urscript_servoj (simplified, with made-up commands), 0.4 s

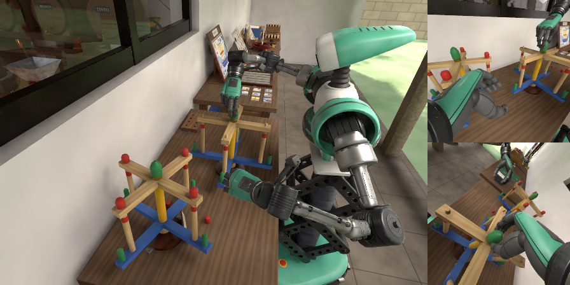R joints 105 28 -78 98 111 -70 -19, 424 58 306, 0 -1 -100, 0 100 -1, 27, tips 15 26 124, 23 70 126, 6 67 125, -10 42 56, -22 42 51. L joints -26 51 61 110 118 -86 -11, 333 408 250, -1 -65 -76, -94 28 -22, 46, tips 15 -16 124, 21 -78 125, 4 -77 125, -13 -78 121, -28 -80 109. Torso joints 249. Base. Camera 317 978 774, 17 -81 -56, -98 -22 2
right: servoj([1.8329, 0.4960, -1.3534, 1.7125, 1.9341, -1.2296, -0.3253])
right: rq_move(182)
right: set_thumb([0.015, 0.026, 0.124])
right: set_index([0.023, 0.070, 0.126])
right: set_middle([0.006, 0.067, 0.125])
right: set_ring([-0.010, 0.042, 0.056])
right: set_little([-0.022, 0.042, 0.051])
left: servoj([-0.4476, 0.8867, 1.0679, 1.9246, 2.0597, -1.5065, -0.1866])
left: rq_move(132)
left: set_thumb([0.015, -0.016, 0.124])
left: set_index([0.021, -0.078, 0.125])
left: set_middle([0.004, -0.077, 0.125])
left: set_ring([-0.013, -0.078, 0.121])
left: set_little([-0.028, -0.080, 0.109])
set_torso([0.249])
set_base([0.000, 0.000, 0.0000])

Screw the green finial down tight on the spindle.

right: servoj([1.7835, 0.4351, -1.3051, 1.6101, 2.0209, -1.3373, -0.5831])
right: rq_move(164)
right: set_thumb([0.016, 0.022, 0.124])
right: set_index([0.023, 0.073, 0.126])
right: set_middle([0.006, 0.071, 0.125])
right: set_ring([-0.011, 0.043, 0.056])
right: set_little([-0.021, 0.041, 0.051])
left: rq_move(133)
set_base([0.000, 0.000, 0.0001])
